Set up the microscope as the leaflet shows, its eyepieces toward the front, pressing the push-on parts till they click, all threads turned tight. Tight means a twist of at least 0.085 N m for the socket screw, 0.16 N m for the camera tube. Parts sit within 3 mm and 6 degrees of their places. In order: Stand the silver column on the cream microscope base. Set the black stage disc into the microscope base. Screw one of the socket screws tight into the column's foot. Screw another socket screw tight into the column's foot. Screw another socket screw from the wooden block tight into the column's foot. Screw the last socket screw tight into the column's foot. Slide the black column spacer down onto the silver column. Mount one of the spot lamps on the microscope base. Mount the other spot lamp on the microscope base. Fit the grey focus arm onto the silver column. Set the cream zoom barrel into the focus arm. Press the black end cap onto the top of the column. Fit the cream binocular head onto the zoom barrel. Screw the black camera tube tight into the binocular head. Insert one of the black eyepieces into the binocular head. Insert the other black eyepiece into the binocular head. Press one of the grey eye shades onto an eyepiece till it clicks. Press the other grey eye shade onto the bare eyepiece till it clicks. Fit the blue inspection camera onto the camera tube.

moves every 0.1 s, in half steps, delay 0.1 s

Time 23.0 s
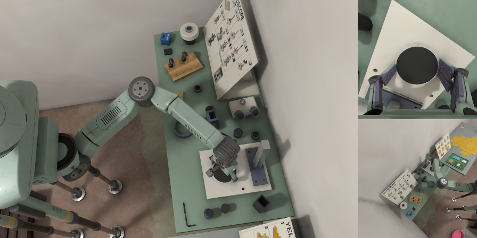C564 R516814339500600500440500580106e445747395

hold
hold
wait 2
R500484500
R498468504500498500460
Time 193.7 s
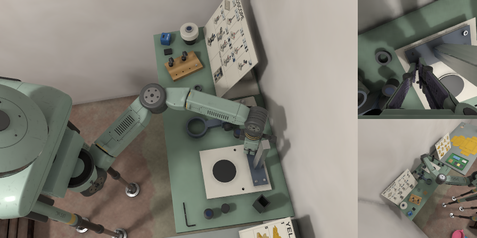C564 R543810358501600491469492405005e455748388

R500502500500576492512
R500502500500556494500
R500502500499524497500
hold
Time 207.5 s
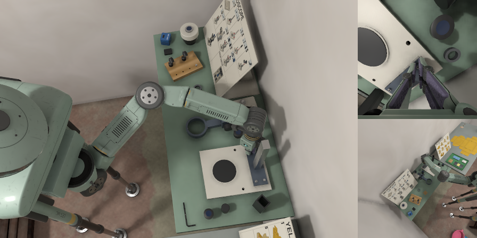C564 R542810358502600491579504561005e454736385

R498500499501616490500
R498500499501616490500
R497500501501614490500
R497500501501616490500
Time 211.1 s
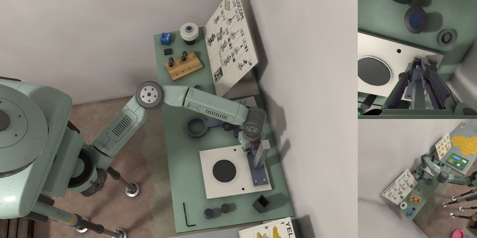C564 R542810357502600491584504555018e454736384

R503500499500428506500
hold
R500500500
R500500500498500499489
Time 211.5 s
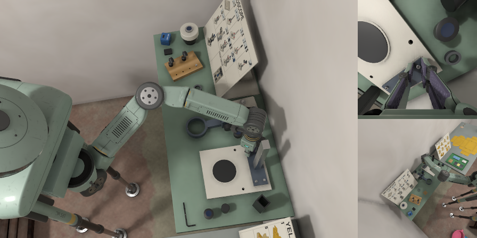C564 R542810357501600491554507584018e455734383

hold
R500500500500500500500
hold
hold
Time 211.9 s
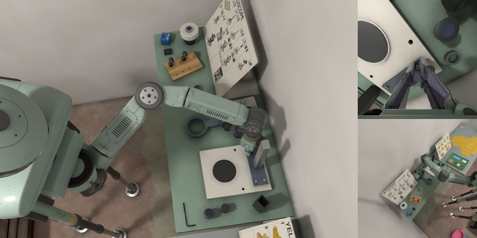C564 R542810358501600491554507584006e454734383

hold
R499500497500508500500
R498500499499546496497
R498500499500588492500
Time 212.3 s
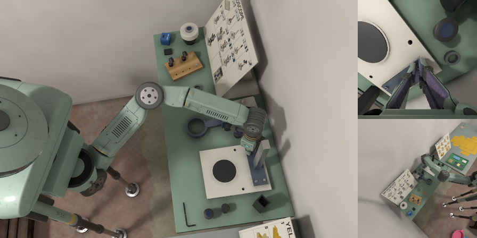C564 R542810357502600491564506577006e454734384

R498500499501610490500
R498500499501618490500
R498500499501618490500
R497500501501618490500
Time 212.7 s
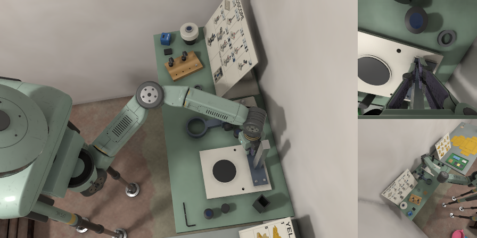C564 R542810358501600491598500519005e454739386

R497500501501616490500
R497500501501618490500
R497500501501618490500
R497500501501616490500
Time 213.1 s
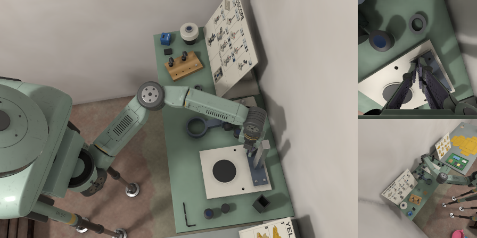C564 R542810358501600491580494441004e454743387

R497500501501616490500
R499500502501616490500
R499500502499618489500
R500502500501618490500
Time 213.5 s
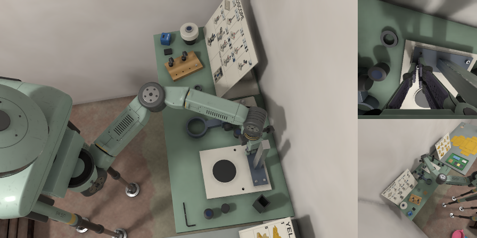C564 R542810358501600491511491401004e455747388

R500502500501616490500
R500502500501608490512
R497502501500572494500
R497502501
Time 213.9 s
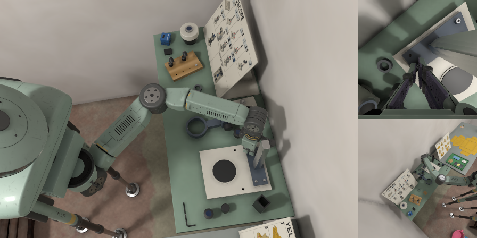C564 R543810358501600491438494422007e455749388

hold
hold
hold
R500500500499456504500
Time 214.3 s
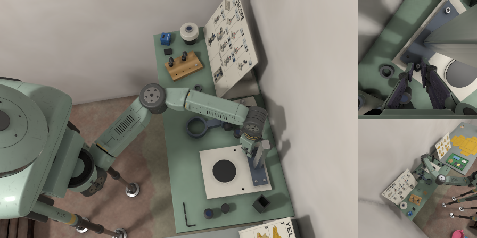C564 R542810358501600491434494425018e455750389

R500500500500410508500
R498500499499388510500
R498500499499388510500
R497500501499386510500
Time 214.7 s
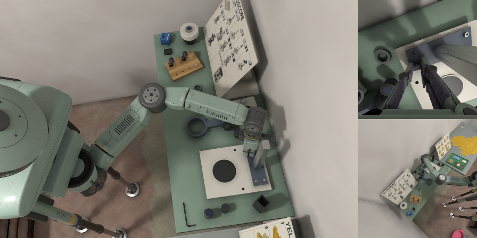C564 R542810358501600491509491401018e454747388

R498500499499386510500
R498498499499388510500
R499498497499384510500
R499500497499386510500
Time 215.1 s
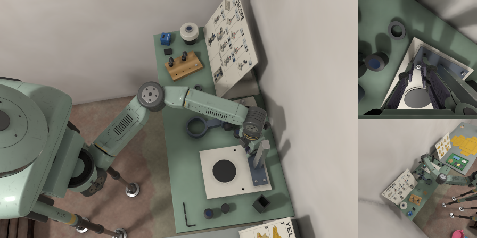C564 R542810358501600491578494438018e454743388

R499500497497386510500
R501500498497384510500
R500500500498386512500
R503500499498386512500
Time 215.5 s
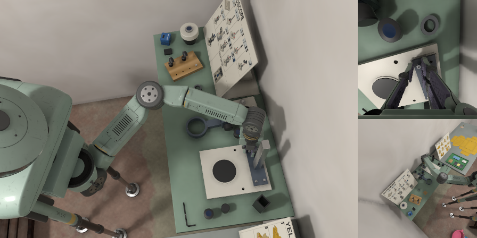C564 R542810358501600491600499505018e454739386

R503500499499384510500e502486492
R501498498499388510500
R501500498499392510500
R503500499498430506500
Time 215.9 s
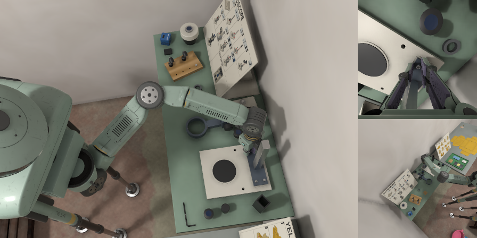C564 R542810357501600491565506575018e455736384

R500500500499474502500
hold
R500500500500500500489
R500500500
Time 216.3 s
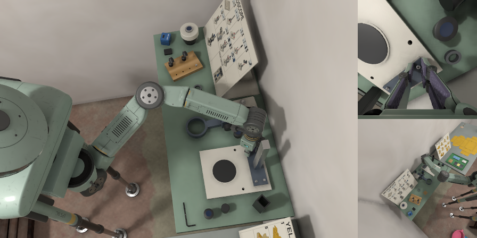C564 R542810357501600491556507582016e454735384

hold
hold
hold
hold
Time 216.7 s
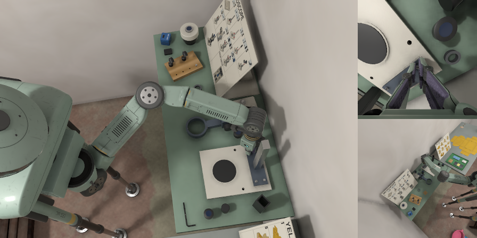C564 R542810357502600491556507582006e454735384

R499500497500508500497
R498500499501546496500
R498500499500586494500
R498500499500610492500
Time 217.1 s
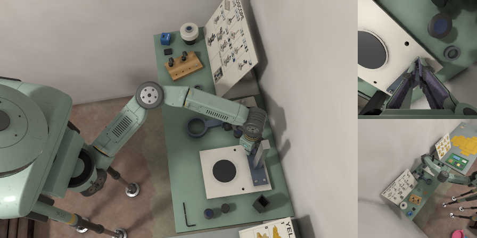C564 R542810357501600491578504562005e454737385

R498500499501616490500
R498500499502616488500
R497500501501614490500
R497500501501614490500
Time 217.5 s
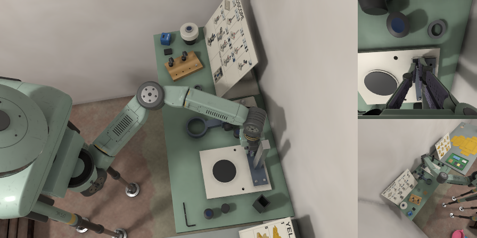C564 R542810358501600492599497485004e454741387

R497500501499614489500
R497500501499616489500
R497500501501616490500
R499500502501616490500
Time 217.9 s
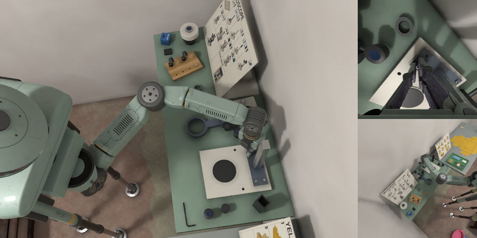C564 R542810358502600491548492413004e454745388

R499500502501618490500
R500502500501616490500
R500502500501616490500
R500502500501614490500
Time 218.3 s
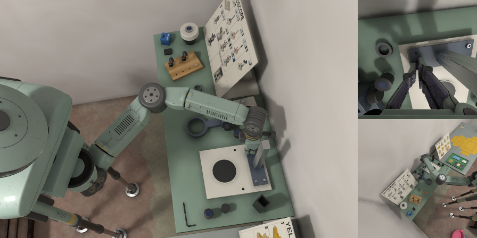C564 R543810358501600491469492405004e455748388

R500502500501606490512
R497502501500568494500
R497502501499530496500
hold
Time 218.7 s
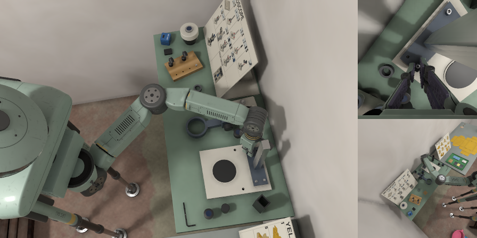C564 R542810358501600491433494426018e455750389

R500500500500500500500
hold
hold
R500500500501454504500
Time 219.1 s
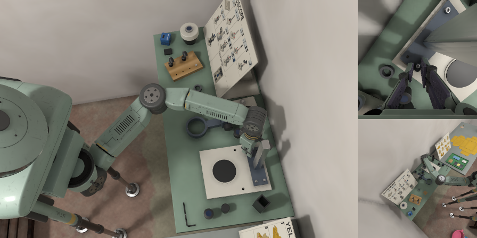C564 R542810358501600491435494424018e455750389

R500500500500408508500
R498500499499388510500
R498500499499388510500
R498498499499386510500
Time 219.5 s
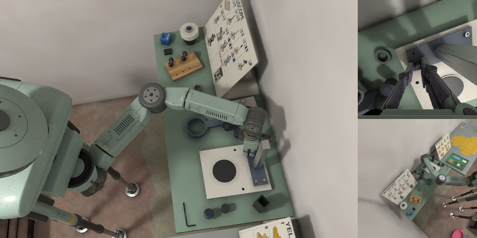C564 R542810358501600491509491401018e454748388

R498498499499386510500
R498500499497386510500
R498500499497382510500
R499500497498382512500
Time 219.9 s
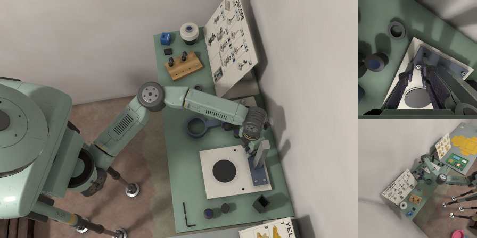C564 R542810358502600491579493439018e454744388

R501500498498386512500
R501500498499386510500
R500500500499386510500
R501498498499386510500
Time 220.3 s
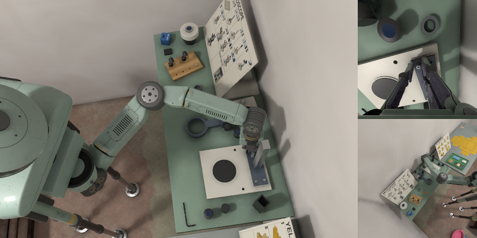C564 R542810358501600491599500515018e454740386

R503500499499386510500
R501500498499384510500
R501500498497390510500
R501498498498430506500
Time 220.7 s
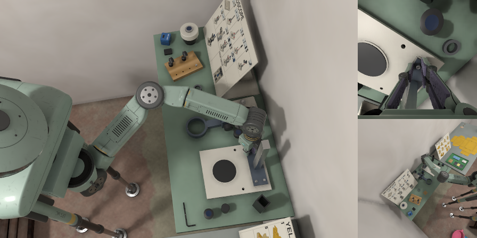C564 R542810357501600491566506575018e454735384

hold
R500500500499496502500
R500500500499500502489
hold
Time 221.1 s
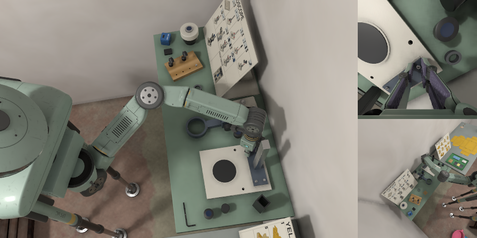C564 R542810357501600491555507583017e455735384

hold
hold
hold
hold
R498500499501508498497
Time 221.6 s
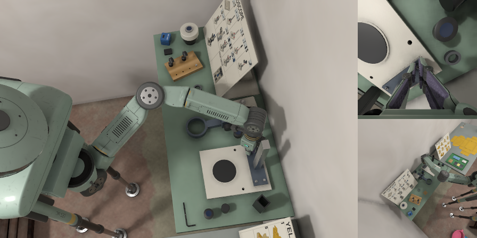C564 R542810357501600491555507583006e455735384

R498500499499546496500
R498500499500588492500
R498500499501612490500
R498500499501616490500
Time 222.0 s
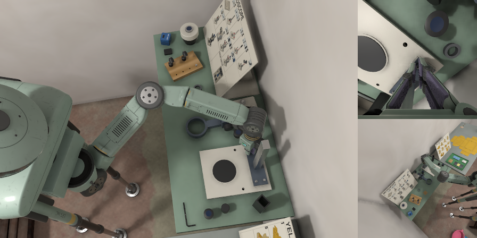C564 R542810358502600491584504555005e454737385

R497500501501616490500
R497500501501614490500
R497500501501616490500
R497500501501614490500
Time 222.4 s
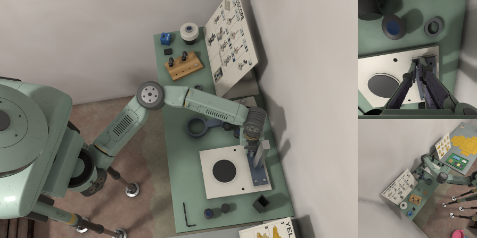C564 R542810358501600491597497475004e454742387

R497500501501614490500
R497500501501616490500
R497502501501616490500
R497502501501616490500
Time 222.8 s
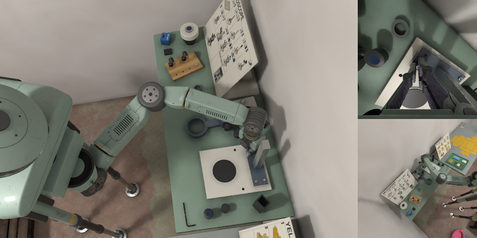C564 R542810358501600491548492413004e454745388

R499502502501614490500
R499502502501614490500
R500502500501616490500
R500502500500606492512
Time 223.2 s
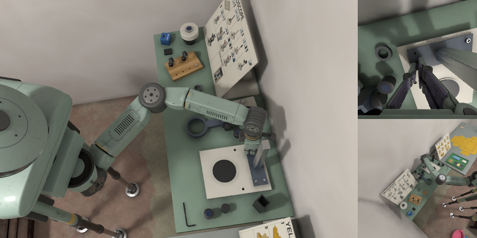C564 R543810358501600491469492405004e455749388

R497502501500570494500
hold
R500500500501506498500
hold
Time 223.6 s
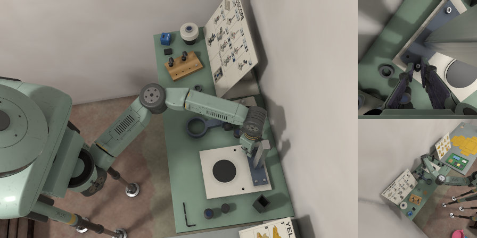C564 R542811358501600491434494425018e454750389

hold
hold
R500500500499454504500
R498500499497408510500
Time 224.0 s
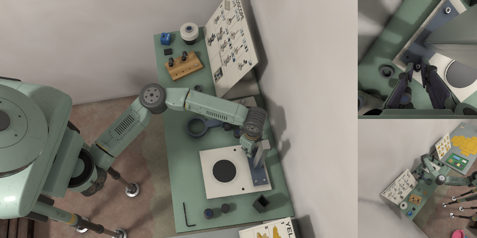C564 R542810358502600491442494419018e455750389

R497500501498388512500
R497500501499386510500
R498500499499384510500
R498500499499384510500
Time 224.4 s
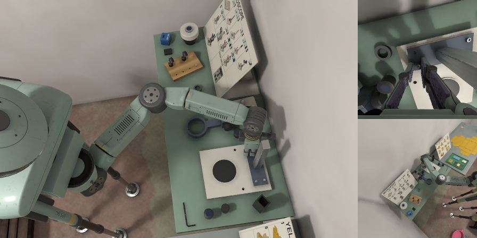C564 R542810358501600491509491401018e454747388

R499500497498382512500
R499500497499382510500
R499500497499382510500
R501500498499382510500
